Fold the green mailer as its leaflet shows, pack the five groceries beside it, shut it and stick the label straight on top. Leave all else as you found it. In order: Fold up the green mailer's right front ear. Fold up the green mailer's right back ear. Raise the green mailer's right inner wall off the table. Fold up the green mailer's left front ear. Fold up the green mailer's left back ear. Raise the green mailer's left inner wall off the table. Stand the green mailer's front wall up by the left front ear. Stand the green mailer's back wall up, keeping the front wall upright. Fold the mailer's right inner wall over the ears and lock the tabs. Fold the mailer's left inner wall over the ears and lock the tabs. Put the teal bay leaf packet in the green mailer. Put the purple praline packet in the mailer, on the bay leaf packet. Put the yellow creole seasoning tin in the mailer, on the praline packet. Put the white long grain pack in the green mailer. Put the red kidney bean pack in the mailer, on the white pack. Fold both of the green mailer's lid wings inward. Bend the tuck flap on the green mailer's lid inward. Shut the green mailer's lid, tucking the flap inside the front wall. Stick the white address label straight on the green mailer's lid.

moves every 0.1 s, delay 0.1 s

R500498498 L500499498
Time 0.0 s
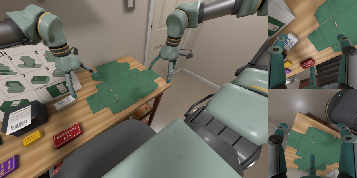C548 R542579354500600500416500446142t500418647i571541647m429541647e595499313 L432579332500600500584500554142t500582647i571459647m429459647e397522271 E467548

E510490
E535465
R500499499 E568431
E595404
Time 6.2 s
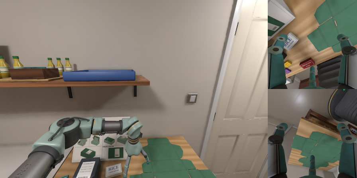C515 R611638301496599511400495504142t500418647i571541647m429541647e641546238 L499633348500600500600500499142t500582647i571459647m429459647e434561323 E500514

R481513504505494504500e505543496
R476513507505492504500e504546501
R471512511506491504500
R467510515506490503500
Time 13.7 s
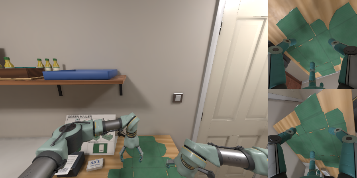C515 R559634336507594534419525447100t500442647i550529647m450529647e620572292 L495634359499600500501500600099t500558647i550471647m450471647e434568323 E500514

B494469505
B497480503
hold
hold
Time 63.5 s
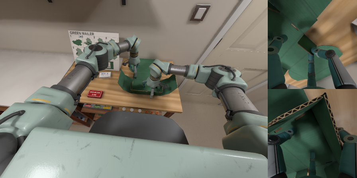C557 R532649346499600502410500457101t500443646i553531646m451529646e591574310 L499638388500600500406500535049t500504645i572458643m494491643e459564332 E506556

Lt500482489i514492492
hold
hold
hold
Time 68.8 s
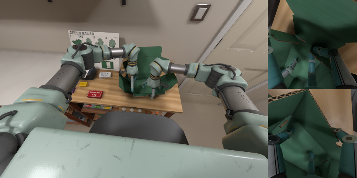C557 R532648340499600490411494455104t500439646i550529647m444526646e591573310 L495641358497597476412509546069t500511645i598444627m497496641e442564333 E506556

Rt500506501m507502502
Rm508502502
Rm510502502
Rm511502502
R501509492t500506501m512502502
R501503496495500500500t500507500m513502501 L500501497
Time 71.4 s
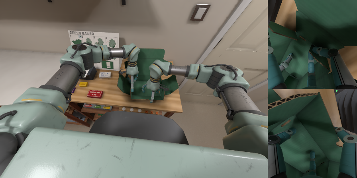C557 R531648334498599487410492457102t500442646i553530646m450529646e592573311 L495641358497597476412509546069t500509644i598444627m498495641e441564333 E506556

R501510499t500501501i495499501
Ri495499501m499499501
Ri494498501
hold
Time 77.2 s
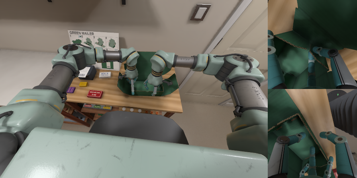C557 R531631334500600493413496451047t500472646i528516647m471517647e594562311 L495641356500600493409503541065t500510644i593447632m498495641e433564332 E506556

R503471509505501500500t500505500m510494500
R520476513501505502500t500504499i493496498m506497498
R539482514499511505500t500514494i478488491m517490491
R554485514498515508500t500501500i494497500m502499500
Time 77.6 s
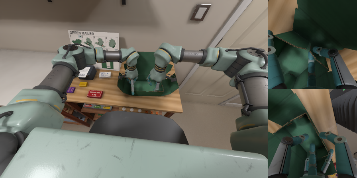C557 R535621337499600500412499453030t500480646i524514646m481511646e598555310 L495641356500600493409503541065t500510644i593446632m498495641e433564332 E506556

R559486514498516509500t500497502i500500502
R560487514498516508500i503501504
R559488514498516508500t500507497i492495496m508495496
R559491514498517508500t500499500i499499500m499500500
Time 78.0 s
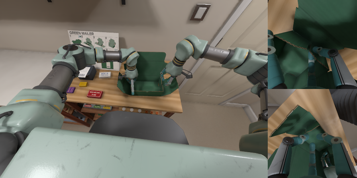C557 R555617343488599499405488472024t500481646i518511646m483510646e613555299 L495641356500600493409503541065t500510644i593447632m498495641e432564332 E506556

R559495512498517508500m498501501
R559503510498517508500
R556511508498517508500
R545526506498514509500
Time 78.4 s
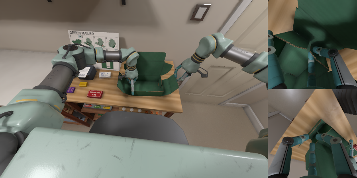C557 R576616347478597499403478492023t500480646i517510646m483509646e624556288 L495641356500600493409503541065t500510644i593447632m498495641e432564332 E506556

R530539504499510510500i500500501
R513551502500505510500
R500553501501502509500
R495538500
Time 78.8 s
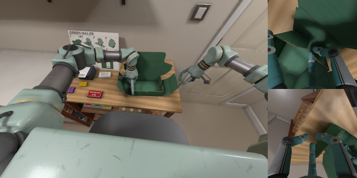C557 R586630349466594501406466504024t500480646i518510647m483510646e627564282 L495641356500600493409503541065t500510644i593447632m498495641e432564332 E506556

R496518499
hold
hold
R498499499
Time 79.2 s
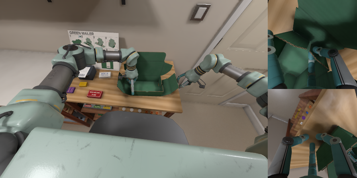C557 R585638349463593501407463503024t500480646i517510647m483510646e626570281 L495641356500600493409503541065t500510644i593447632m498495641e432564332 E506556

R497500500500500501500
R488503500500500508500 L498504500
R477505501501500515500 L498505500
R469503500501500521500
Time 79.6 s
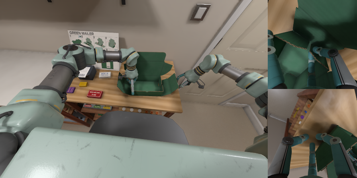C557 R583639349458591501409458503024t500480646i517510647m483510646e626570282 L495641356500600493409503541065t500510644i593447632m498495641e432564332 E506556

R465496501501500522500
R465490501501500523500
R465486501501500523500
R467485500501500523500
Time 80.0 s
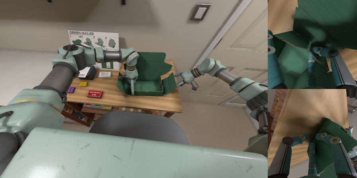C557 R570637350435576502424435503024t500480646i517510647m483510646e624577281 L495641356500600493409503541065t500510644i594447631m498495641e432564332 E506556

R469486500501500522500
R471488500501500517500
R475491500500500511500i500501500
R483493500
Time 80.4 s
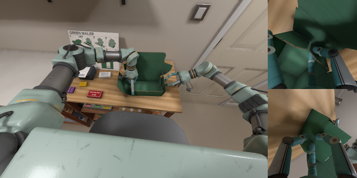C557 R559632350419559503441419502023t500480646i517509647m483510646e622584281 L495641356500600493409503541065t500509644i594446631m498495641e432564332 E506556

R491497499500501502500
Ri501502500
hold
R499499500500500500500
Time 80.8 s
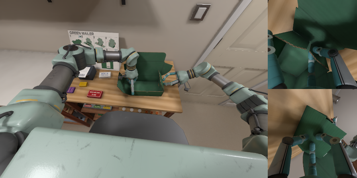C557 R556631350417556503444417502023t500480646i517510646m483510646e621585281 L495641356500600493409503541065t500509644i594446631m498495641e432564332 E506556

hold
hold
R495499500
R492499501i501501501
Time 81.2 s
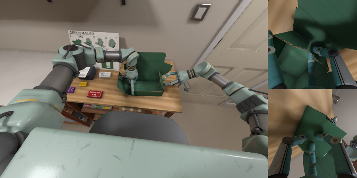C557 R556631350417556503444417502024t500480646i517510646m483510646e621585281 L495641356500600493409503541065t500509644i594446631m498495641e432564332 E506556

R490501501
R491503500500499499500
R490505499500499496500
R490507499499500492500
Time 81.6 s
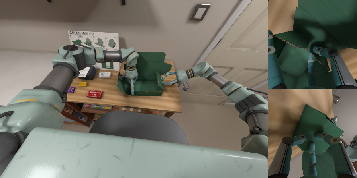C557 R555632351417556503444417502024t500480646i517510646m483510646e620585282 L495641356500600493409503541065t500510644i594447631m498495641e432564332 E506556

R489507499499500485500m500500501 L498501501503500500500
R491507498499500481500 L499499501504499500500
R492507498499500480500 L499499501
R493507498499500482500i503497502m498499501
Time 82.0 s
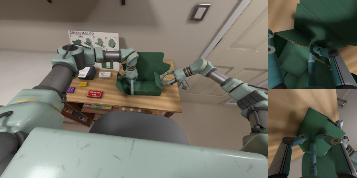C557 R553632352427569503431427502024t500480646i516513646m484511646e620582284 L494641357500600495409502542066t500510645i594448631m498495641e432564332 E506556

R493508498499500483500
R493509498499499483500i503496503m498498502 L500500501
R494510498499499483500
R494510498498500482500i504495503m497498502
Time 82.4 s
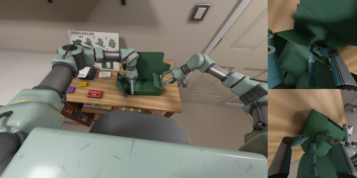C557 R553631352441581503419441502025t500480646i516513646m484511646e620576288 L494641357500600495409502541066t500510645i594448631m497496642e432564333 E506556

R494511497498500481500i504494502
R495511497498500480500m496497501
R495512497499500478500i505493502
R496512497499500477500i505492502
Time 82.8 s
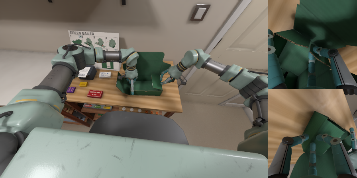C557 R553631352459591502409459503024t500480646i516513646m484511646e617570293 L495641357500600495409502541066t500510645i594448631m497496642e432564333 E506556

R497512498499500481500i506492503
R500512498499500486500m496498502
hold
Ri507496503m495500502
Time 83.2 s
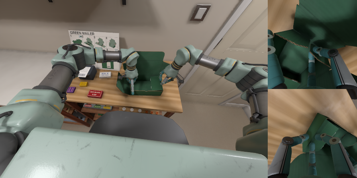C557 R552631352477597501403477503021t500480646i515508646m484508646e613565299 L495641357500600496409502541066t500510645i594447632m497496641e433564333 E506556

Ri508498503
Rm495504503
Ri509501504m494505503
Ri509502504m494506503
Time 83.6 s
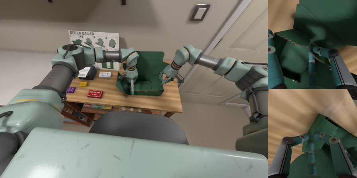C557 R552631352478598501402478503020t500480646i516505645m484505645e612564300 L495641357500600496409502541066t500510645i594448632m497496641e432564333 E506556

R500512498499500498500i509503505m494507504
R498512500499499496500i510504505m493508504
R496511502499499493500i510505505m493508504
R494511501500499489500m492508504
R493511500500499485500i509504504m492508504
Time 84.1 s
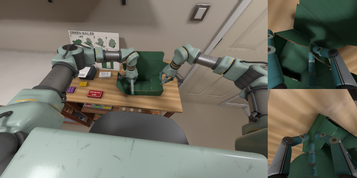C557 R552631353481598500402481502021t500480646i517508646m485508646e610563302 L495641357500600496409502541066t500510645i594448632m497496642e432564333 E506556

R494511499500499482500i508504504m491506504
R494511499499500480500
R495511499500500480500m491507504
R496510498500500482500i507507504m490508504
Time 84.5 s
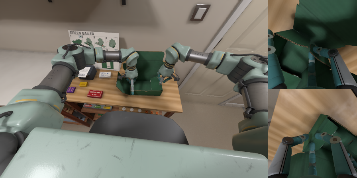C557 R550631353500600500400500502023t500480646i519507646m485509646e602559308 L495641357500600496409502541066t500510645i594448632m497496641e432564333 E506556

Ri507507505
Ri507508505
Ri507509505m490509504
R502509498500500499500i507510505m492507503
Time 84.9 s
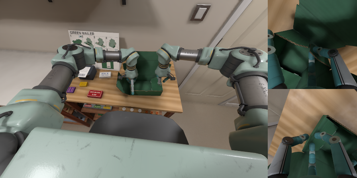C557 R549631353515599500401515502024t500480646i519505646m482510647e595556312 L495641357500600496409502541066t500510645i594447632m497496641e433564332 E506556

Ri507511505
R503509499500500502500t500494500i513515504m493504500
R504509499500500509500i515517504m499499498 L500502500
R506510499500500517500i516518504m503497497 L501503500
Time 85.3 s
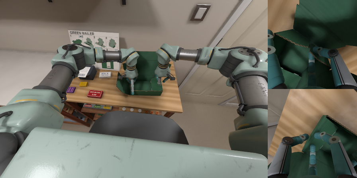C557 R549631353515599500401515502032t500479646i518504646m474517649e595556312 L495641357500600496409502541066t500510645i594448632m497496641e433564332 E506556

R506509498501500521500i516519505 L501504500
R506509497501500523500i515519506m503497499
R505510497501501524500i515520506 L500503500
R504510497501501524500i514520506m501499500e527525475
